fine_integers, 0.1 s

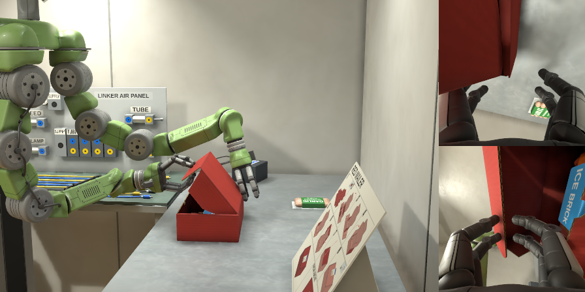R 497 59 158, 99 -3 14, 14 -1 -99, 20, tips 18 -28 145, 18 8 141, -18 9 141, -18 -27 144. L 679 148 70, 30 -17 -94, 2 98 -18, 91, tips 19 53 147, 18 -54 147, -18 -53 147, -18 53 147. Base. Camera 701 -1569 531, -7 98 -17, 100 7 -1
49719,5857,15805,-10887,11246,-13008,1978,1830,-2764,14458,1842,813,14068,-1842,901,14069,-1842,-2670,14447,67902,14777,7028,-119,28235,-2535,9138,1850,5295,14661,1842,-5443,14685,-1842,-5273,14691,-1842,5267,14671,0,0,0

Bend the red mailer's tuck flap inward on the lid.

49777,5826,15688,-10922,11265,-13003,1038,1830,-2294,14457,1842,597,14280,-1842,685,14282,-1842,-1956,14399,67819,14678,6955,-30,28239,-2531,9403,1849,5277,14719,1842,-5734,14653,-1842,-5222,14685,-1842,5225,14669,-6,0,0
